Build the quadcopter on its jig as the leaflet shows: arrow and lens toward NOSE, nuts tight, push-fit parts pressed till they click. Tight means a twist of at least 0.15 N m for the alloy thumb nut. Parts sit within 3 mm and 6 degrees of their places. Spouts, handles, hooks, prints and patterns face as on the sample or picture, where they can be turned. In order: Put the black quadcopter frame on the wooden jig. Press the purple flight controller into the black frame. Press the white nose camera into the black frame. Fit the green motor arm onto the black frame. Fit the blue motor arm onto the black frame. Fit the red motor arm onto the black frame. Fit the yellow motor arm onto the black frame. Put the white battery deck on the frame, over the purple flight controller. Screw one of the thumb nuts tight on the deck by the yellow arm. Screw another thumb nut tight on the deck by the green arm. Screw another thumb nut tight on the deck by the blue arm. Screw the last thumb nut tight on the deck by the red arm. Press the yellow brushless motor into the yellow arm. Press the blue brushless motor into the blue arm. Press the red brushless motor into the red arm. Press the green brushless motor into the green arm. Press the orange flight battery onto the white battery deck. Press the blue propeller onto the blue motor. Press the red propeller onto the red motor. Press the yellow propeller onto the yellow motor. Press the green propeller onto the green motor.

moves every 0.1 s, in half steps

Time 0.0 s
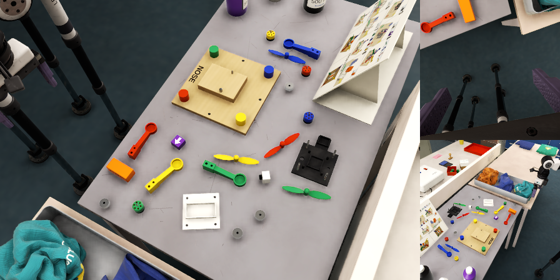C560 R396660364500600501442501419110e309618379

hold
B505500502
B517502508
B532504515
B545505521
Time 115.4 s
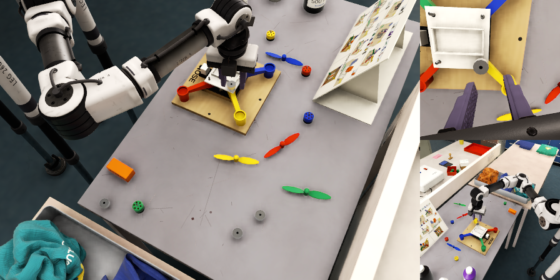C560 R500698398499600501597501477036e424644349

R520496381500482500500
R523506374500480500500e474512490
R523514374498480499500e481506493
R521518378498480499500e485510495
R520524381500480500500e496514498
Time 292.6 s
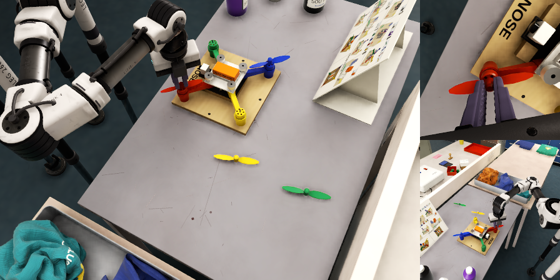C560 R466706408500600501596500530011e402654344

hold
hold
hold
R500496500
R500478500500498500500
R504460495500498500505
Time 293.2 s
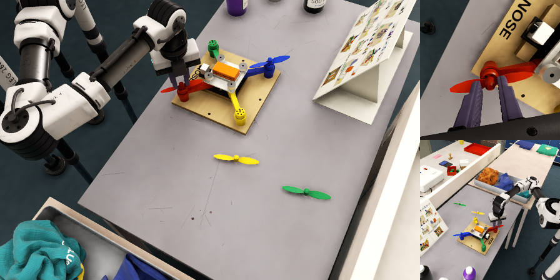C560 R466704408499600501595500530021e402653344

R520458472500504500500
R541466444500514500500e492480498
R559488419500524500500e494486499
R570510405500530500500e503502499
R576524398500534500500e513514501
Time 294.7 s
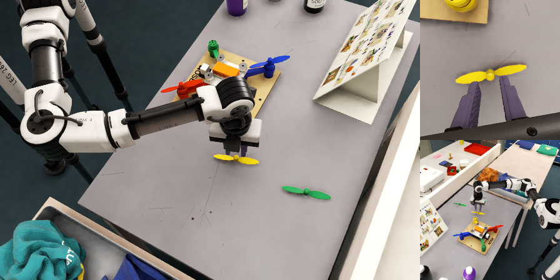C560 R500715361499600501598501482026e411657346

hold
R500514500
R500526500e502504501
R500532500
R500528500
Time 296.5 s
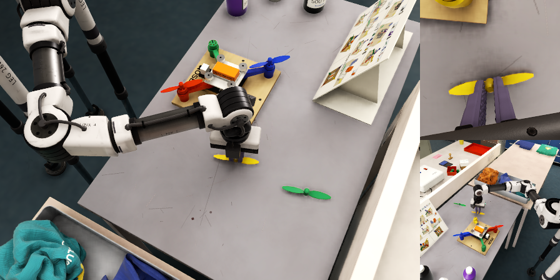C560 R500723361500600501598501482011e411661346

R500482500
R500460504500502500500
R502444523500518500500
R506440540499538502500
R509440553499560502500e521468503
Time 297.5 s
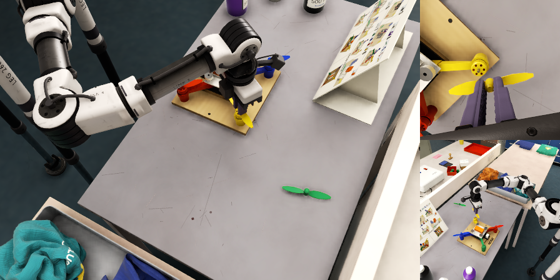C560 R503700384499600500543501410011e421649348

R506518536500540500500
R502524519500518500500
R500520504501506498500
hold
hold
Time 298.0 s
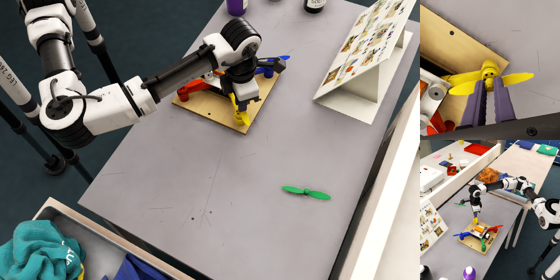C560 R504704387500600501531501405011e423651348

R500500500
hold
R498502499499502502500
R498506499
R498512499500502500500
R500516500
R500514500
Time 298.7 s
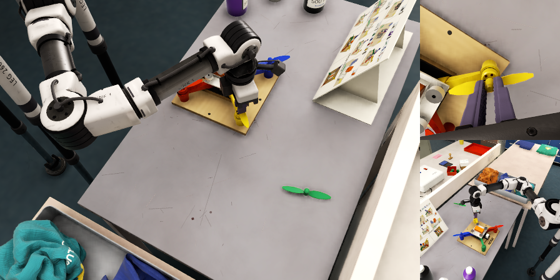C560 R504706387499600500530501404011e423652348

R500510500
hold
hold
R500514500
R500526500
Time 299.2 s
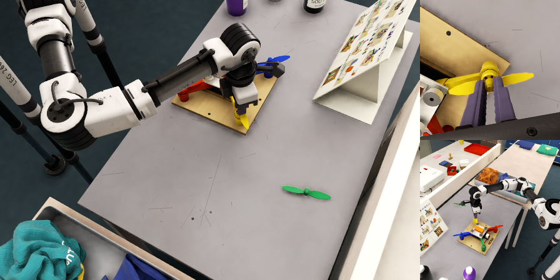C560 R504707387500600500529500404011e422653348

R501534498
R501542498501500503500
R501542498
hold
hold
R500522500
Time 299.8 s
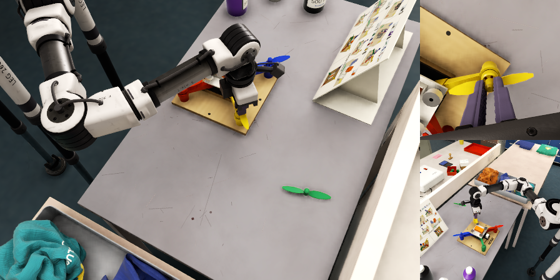C560 R504707387500600501530501404011e423654348

R500504500499500502510
R500500500e501490498
hold
hold
R500496500
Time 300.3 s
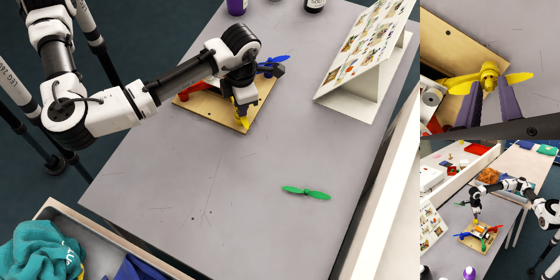C560 R504707387499600500530501404021e422653348

R500478500500498500500
R504458495500494500505
R520452472500482500500
R538460442500468500500
R555486420500448500500e524492509
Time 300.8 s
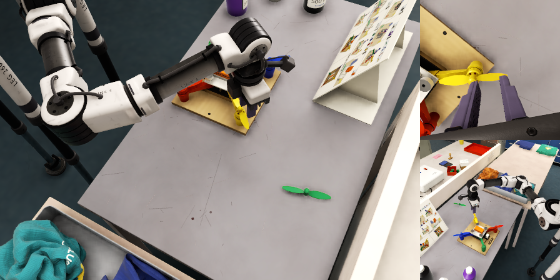C560 R509698379499600500546501411026e424649349

R562514410500436500500e530500512
R558534412500440500500e534512513
R548542425500450500500e527516513
R533542447498468499500
R521540468498484499500
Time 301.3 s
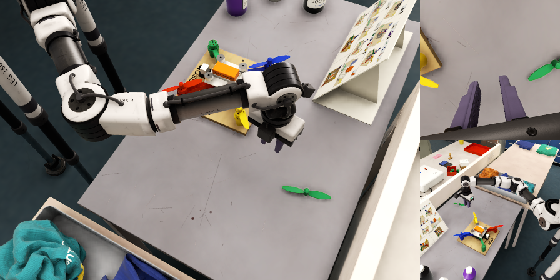C560 R522707360498600501580502439026e432652352

R511526485499492497500
hold
hold
hold
B501500500
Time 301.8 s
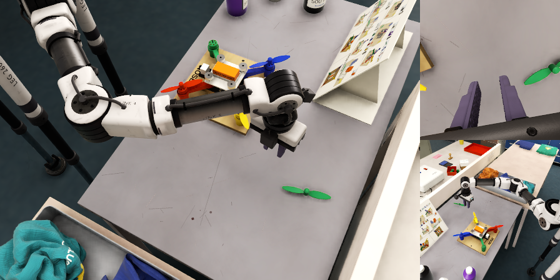C560 R523709358499600501581501441026e433653353

B508500500
B518500500
B523500500
B516500500
hold
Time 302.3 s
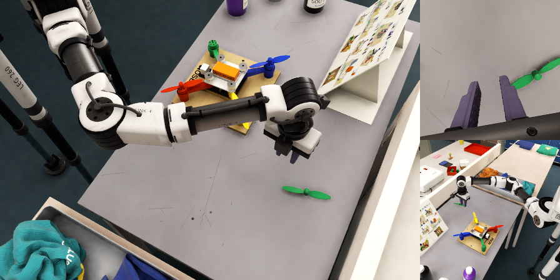C560 R530710354499600501581501441026e439653349

hold
hold
hold
hold
hold
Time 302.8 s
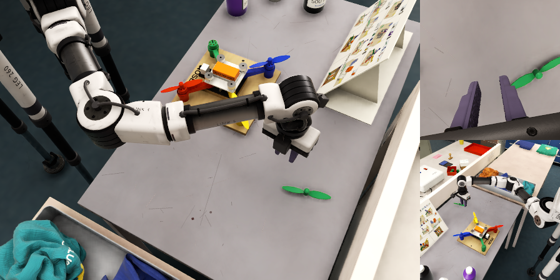C560 R529709355499600500581501441026e439653349

R508492488500492500500
R519488473500484500500
R532498455500472500500
R539512443500462500500
R540522441500462500500
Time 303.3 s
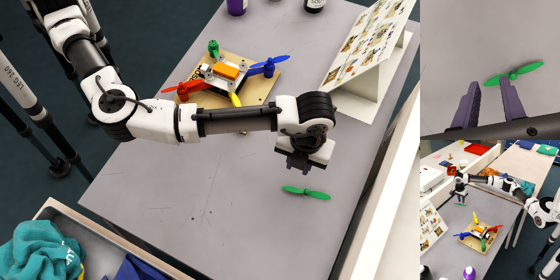C560 R536710344499600501592502462026e446653352

R537526449498468499500
R526528463498478499500
R515526476498488499500
R508518488
hold
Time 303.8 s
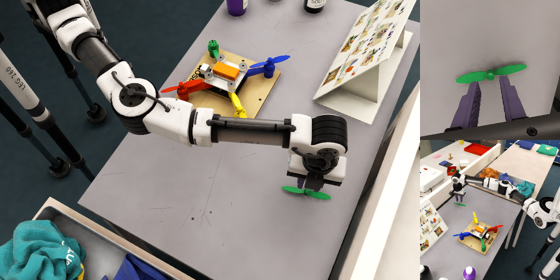C560 R541716337499600500597501475026e454656358

R500500500500500500500
hold
hold
R500512500
R500526500e500506500
R500532500
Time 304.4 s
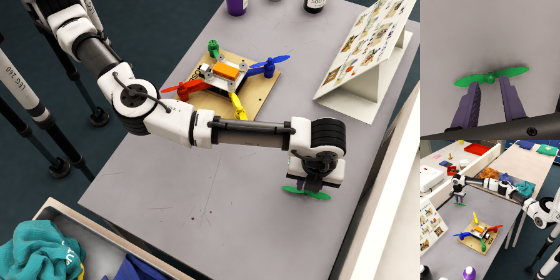C560 R541719337499600500597501475026e454657358

R500528500
R500522500
R500518500
R500510500
hold
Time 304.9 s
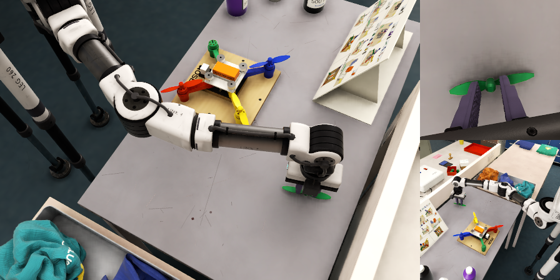C560 R541724337499600500597501475026e454659358

hold
R500500500500500500473
hold
hold
hold
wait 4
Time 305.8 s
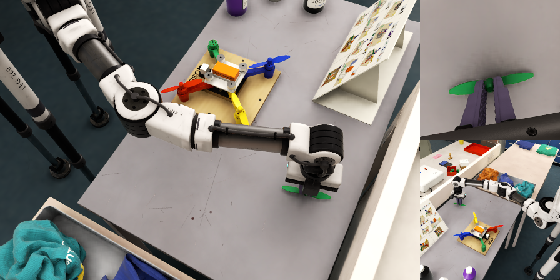C560 R541724337499600500597501475011e454659358

R500480500500498500500
R497462505
R486454531500508500500
R471454557500520500500e459476470
R458454582500532500500
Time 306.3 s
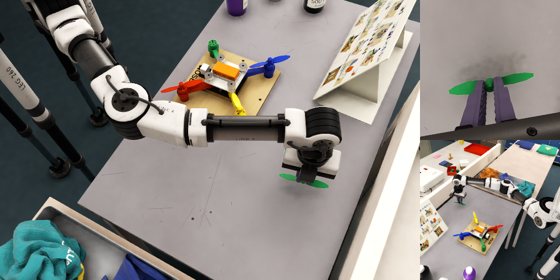C560 R538715344499600500595501469011e449655354

R448456597502542501500
R446460607502550501500e454488475
R444460611502556501500e466484482
R443462613502558501500e473484487
R442464612501560503500e484484492
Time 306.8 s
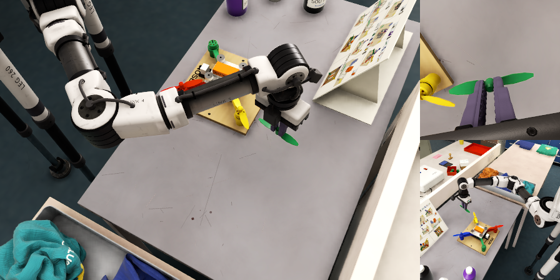C560 R524703372500600500571500430011e437651348

R442466612501558503500e490484498
R443466613502554501500e498482499
R443470615502546501500e504486502
R444470617502536501500e513480506
R442484616502520501500e525486514
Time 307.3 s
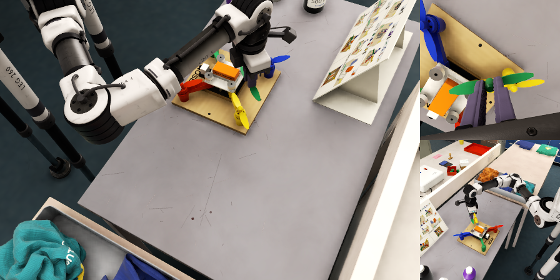C560 R509694402500600500533500406011e437646348

R442492616e532490517
R441502618e539494520
R442510616e549498527
R448516608e554498531
R453522597e553500533
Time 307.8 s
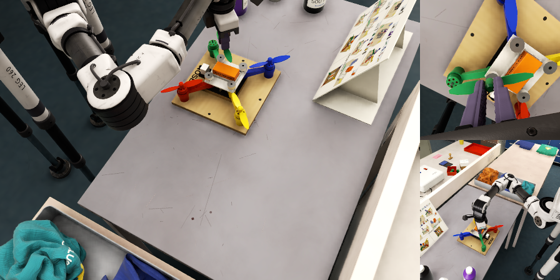C560 R493695432500600500530500405011e448644354

R460526581e548504533
R469528563e538508527
R481530537
R493530515
R498520504
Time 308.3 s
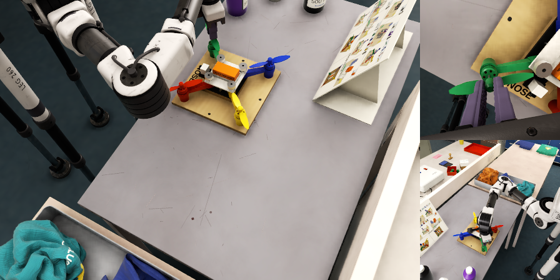C560 R486702446499600500530500405011e457646361

hold
hold
hold
R500502500
R500504500
R500510500
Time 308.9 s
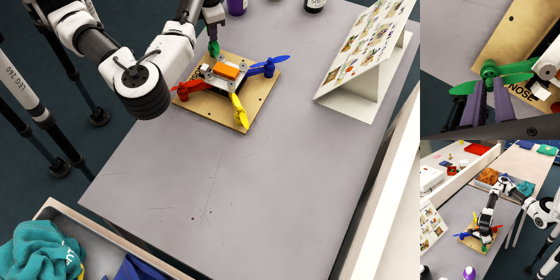C560 R486704446499600500530500405011e457647361

R500516500
R500516500
R502510501
hold
R500502500
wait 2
R501512498
